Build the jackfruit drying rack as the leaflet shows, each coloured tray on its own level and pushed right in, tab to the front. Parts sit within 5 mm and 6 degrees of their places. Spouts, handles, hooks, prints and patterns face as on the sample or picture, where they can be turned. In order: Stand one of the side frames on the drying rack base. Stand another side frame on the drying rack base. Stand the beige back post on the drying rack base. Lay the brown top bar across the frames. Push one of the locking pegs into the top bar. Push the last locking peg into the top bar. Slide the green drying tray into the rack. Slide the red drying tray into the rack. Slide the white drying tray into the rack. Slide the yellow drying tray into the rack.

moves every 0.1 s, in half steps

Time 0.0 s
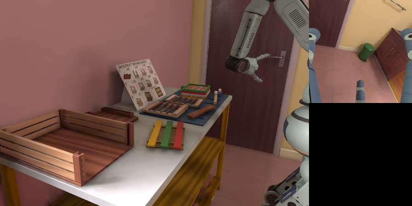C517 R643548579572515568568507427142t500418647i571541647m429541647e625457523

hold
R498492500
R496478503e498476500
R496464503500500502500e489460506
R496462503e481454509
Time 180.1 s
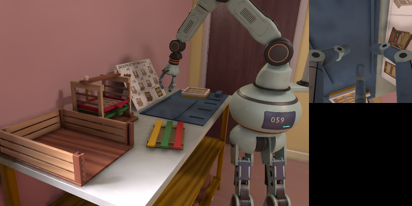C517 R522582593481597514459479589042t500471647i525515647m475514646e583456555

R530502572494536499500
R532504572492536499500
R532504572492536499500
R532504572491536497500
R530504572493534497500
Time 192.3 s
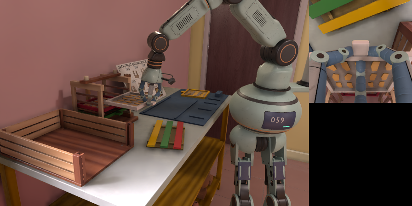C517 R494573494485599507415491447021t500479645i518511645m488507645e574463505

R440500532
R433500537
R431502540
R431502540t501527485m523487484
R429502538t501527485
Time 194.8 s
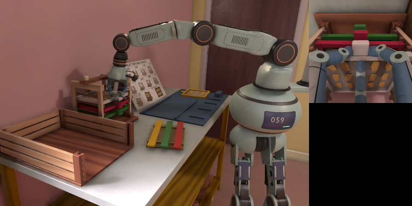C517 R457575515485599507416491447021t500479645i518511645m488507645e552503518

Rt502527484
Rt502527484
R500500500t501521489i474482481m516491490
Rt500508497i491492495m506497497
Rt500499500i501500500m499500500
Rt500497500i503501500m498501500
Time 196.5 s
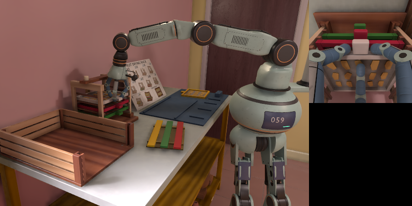C517 R457575515485599507416491447041t500471647i525514647m476514646e552503518

R507488495
R515484492
R525484490500502500500
R537486490500504500500
R548490494498508502500m499500501
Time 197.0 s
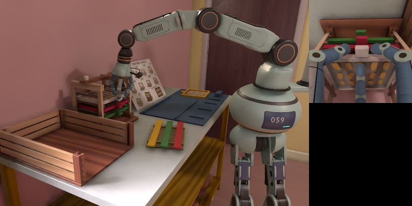C517 R463571513484599507414490449041t500471647i525514647m476514646e556490517

R560494506496514503500
R568498517495520505500
R568502533495526505500
R564502544493530505500
R557504553491534506500
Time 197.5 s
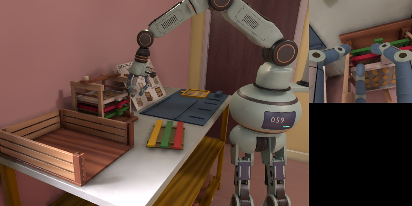C517 R480571521480598505406482471042t500471647i525514647m475515647e567468519

R554504556491534506500
R550504559493534505500
R549506563491536506500
R547506563490534504500
R545504566490534504500
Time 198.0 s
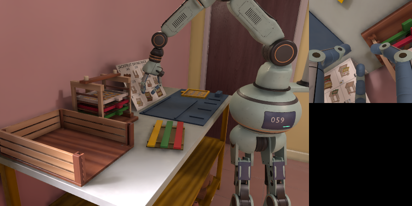C517 R494572538476597504403476504042t500471647i525514647m475514647e575458526

R543504566490534504500
R542506568490536502500
R540506569490536502500
R540508569490536502500
R540508571490534502500
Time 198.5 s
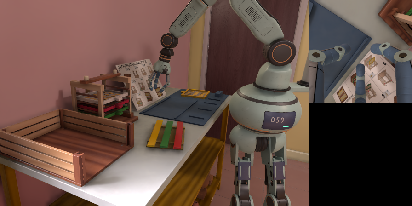C517 R505574556474597502411475539042t500471647i525514647m475514647e580453536

R540506571490534502500
R538506571490536500500
R536506571490536500500
R536508569490534500500
R536508569492534499500
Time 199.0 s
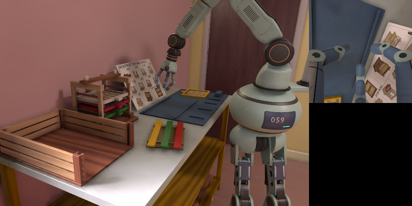C517 R515576576474597501429480568042t500471647i525514647m475514647e584452547

R534508569491534497500
R534508569489534498500
R534508569491534497500
R534508571491536495500
R534508573491536495500
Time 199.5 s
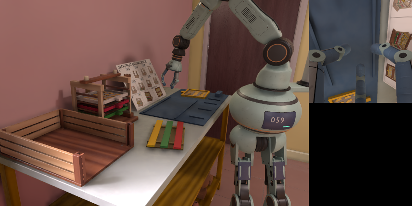C517 R524578595477597500455489589042t500471647i525514647m475514647e587454559

R532510572491536495500
R532512574491536493500
R530510574493536493500
R530510574493536493500
R530510572493536493500
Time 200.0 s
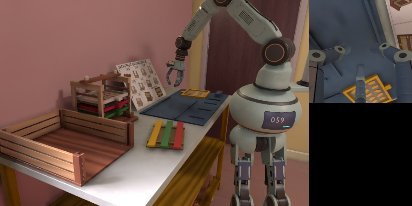C517 R533581615482598498487499599042t500471647i525514647m475514647e590459571

R532510572495538493500
R530510572495536493500
R530512574494536491500
R530514574496536490500
R528514572496536490500
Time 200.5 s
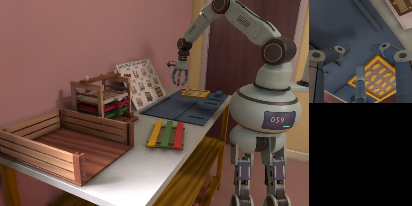C517 R542584635489599498522504598042t500471647i525514647m475514647e592467583

R526514571496536490500
R526514571498536488500
R528514572500536488500
R526516573500536488500
R526518571500536488500
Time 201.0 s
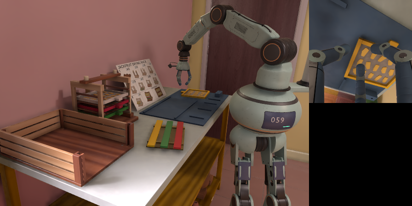C517 R550588655499600497554503584042t500471647i525514647m475514647e593480594

R523522569500536488500
R523524569500534488500
R520530564502530488500
R519532554502526489500
R512532539503518493500
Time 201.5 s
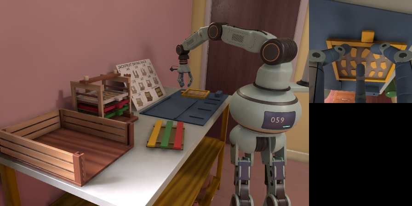C517 R556595671509600496575496566042t500471647i525514647m475514647e594501604

R508526527503512495500
R504516513
hold
hold
hold
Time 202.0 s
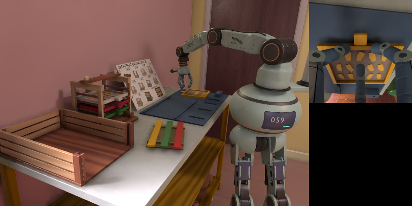C517 R557598674510599497578494563042t500471647i525514647m475514647e594509606

R500508502
R500516502
R500524502
R500528500
R500528500
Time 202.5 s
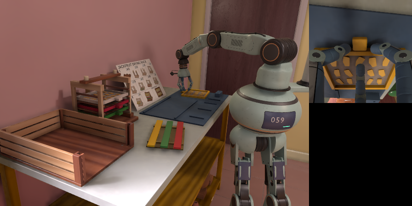C517 R557603674510599497578494563042t500471647i525514647m475514647e594512607

R500526500
R500520500500502500500
R500514500
R500508500
hold
Rt500499500
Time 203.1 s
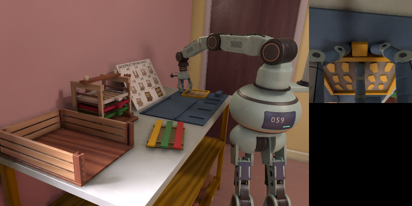C517 R557607674510599497578494562042t500472647i525515647m475514647e594516607

Rt500505500i496497500m505497500
hold
Rt500505500i496497500m505497500
Rt500505500i496497500m506497500
Rt500505500i495497500m505497500
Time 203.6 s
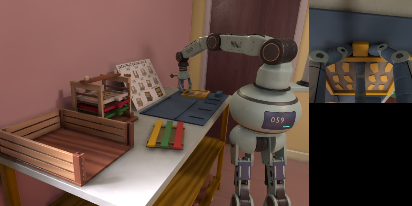C517 R557607674510599497578494562031t500477647i521512647m481511647e594516607

Rt500500499i499500500m506497500
Rt500499499i500500499m506496499
Rm506496499
Rm506497499
Rm505497500
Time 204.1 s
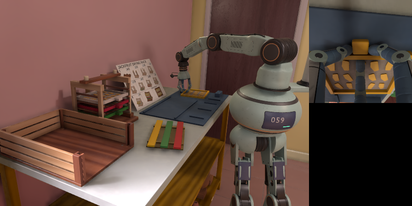C517 R557607674511599496578494562027t500475647i521512647m487507647e594516607

Rm505498500
Rm505498500
Rm505497500
Rm506497499
Rm504498499
Rt500511496i486493494m515492491
Rt500522489i473486484m526486480
